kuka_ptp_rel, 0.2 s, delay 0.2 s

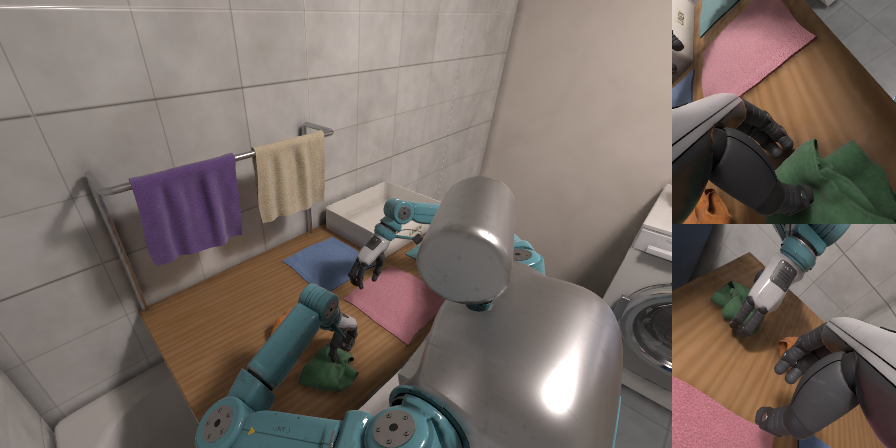R joints 86 61 -63 119 103 -65 -23, 458 -160 122, 2 9 -100, 21 97 9, 40, tips 15 19 124, 21 74 125, 4 74 125. L joints 78 26 -69 118 72 -83 1, 405 21 31, -2 21 -98, -9 97 21, 44, tips 15 -17 124, 21 -76 126, 4 -77 125. Torso joints 185. Base. Camera 30 456 762, 57 -64 -51, -75 -66 -1

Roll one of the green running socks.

R: GRIP(39.8)
L: PTP_REL {A1 -0.14, A2 0.29, A3 0.01, A4 0.12, A5 -0.02, A6 0.09, A7 -0.18}
L: GRIP(31.0)
L: SET_thumb({thumb_x 0.1, thumb_y -1.1, thumb_z 0.0})
L: SET_index({index_x 0.0, index_y 3.0, index_z 0.0})
L: SET_middle({middle_x 0.0, middle_y 2.5, middle_z 0.0})
